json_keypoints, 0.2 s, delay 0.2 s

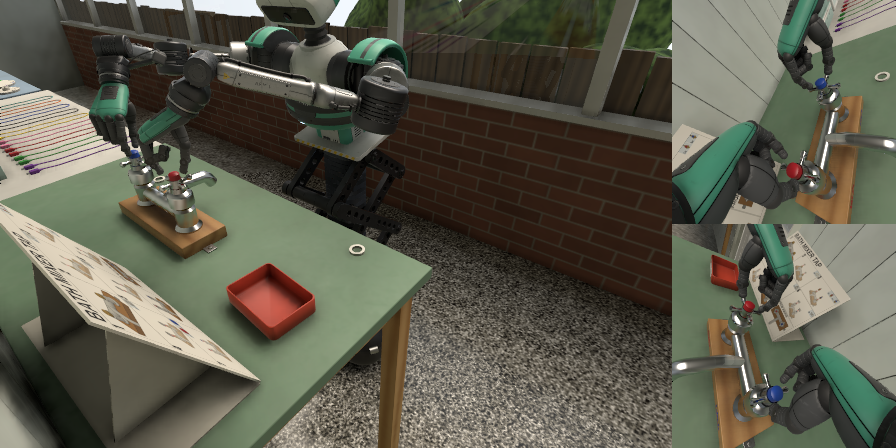R 613 -89 1025, 1 1 -100, 71 71 1, 18, tips 15 23 124, 15 70 126, 6 44 74, -10 40 66, -22 39 59. L 616 92 1027, 2 -2 -100, -70 71 -3, 18, tips 15 -24 125, 15 -71 125, 6 -43 74, -10 -40 66, -22 -39 59. Base. Camera 940 841 1380, -61 -56 -56, -66 75 -4
{"right": {"points": [612.5, -90.6, 1145.0, 599.9, -103.0, 1024.8, 627.0, -76.0, 1025.2], "thumb": [14.9, 23.5, 124.1], "index": [15.4, 69.8, 125.6], "middle": [6.1, 43.6, 74.4], "ring": [-9.7, 40.2, 66.0], "little": [-21.7, 38.6, 59.2]}, "left": {"points": [614.0, 94.4, 1146.5, 602.7, 105.6, 1026.1, 629.6, 78.5, 1027.1], "thumb": [15.0, -23.7, 124.5], "index": [15.3, -70.5, 125.4], "middle": [6.3, -43.3, 73.9], "ring": [-10.1, -40.3, 66.1], "little": [-21.6, -39.1, 59.4]}, "base": [0.0, 0.0, 0.000]}

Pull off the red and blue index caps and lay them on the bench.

{"right": {"points": [612.8, -90.2, 1132.1, 601.0, -101.3, 1011.7, 628.2, -74.1, 1012.7], "thumb": [14.8, 23.3, 124.1], "index": [15.3, 70.1, 125.7], "middle": [6.1, 43.5, 74.6], "ring": [-9.7, 40.2, 66.1], "little": [-21.0, 38.7, 58.8]}, "left": {"points": [614.0, 94.2, 1133.1, 602.7, 105.3, 1012.6, 629.8, 78.0, 1013.7], "thumb": [14.8, -23.4, 124.6], "index": [15.1, -70.6, 125.7], "middle": [6.2, -43.3, 74.0], "ring": [-10.1, -40.4, 66.1], "little": [-20.9, -39.0, 58.7]}}
